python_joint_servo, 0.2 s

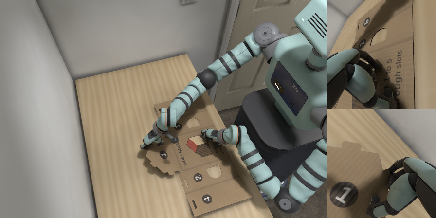R joints 62 10 -30 61 48 -96 73, 627 -44 51, -14 5 -99, 99 -8 -14, 23, tips 13 15 91, 14 66 92, 5 37 62. L joints 40 29 -60 119 51 -84 54, 361 -17 1, 0 0 -100, -63 78 0, 28, tips 13 -11 90, 13 -67 91, 5 -36 62. Torso joints 252. Base. Camera 734 446 1080, -17 -54 -83, -95 31 -1
right.servo_j([1.086, 0.181, -0.529, 1.070, 0.837, -1.675, 1.280])
right.gripper.move(0.023)
right.move_thumb(0.013, 0.015, 0.091)
right.move_index(0.014, 0.066, 0.092)
right.move_middle(0.005, 0.037, 0.062)
left.servo_j([0.704, 0.514, -1.039, 2.069, 0.889, -1.463, 0.943])
left.gripper.move(0.028)
left.move_thumb(0.013, -0.011, 0.090)
left.move_index(0.013, -0.067, 0.091)
left.move_middle(0.005, -0.036, 0.062)
torso.move(0.252)
base.move(0.000, 0.000, 0.000)

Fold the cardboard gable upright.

right.servo_j([1.069, 0.210, -0.513, 1.188, 0.904, -1.784, 1.333])
right.gripper.move(0.021)
right.move_thumb(0.013, 0.017, 0.091)
right.move_index(0.013, 0.066, 0.092)
left.servo_j([0.695, 0.514, -1.045, 2.050, 0.874, -1.442, 0.929])
left.gripper.move(0.031)
left.move_thumb(0.014, -0.010, 0.091)
left.move_index(0.012, -0.071, 0.093)
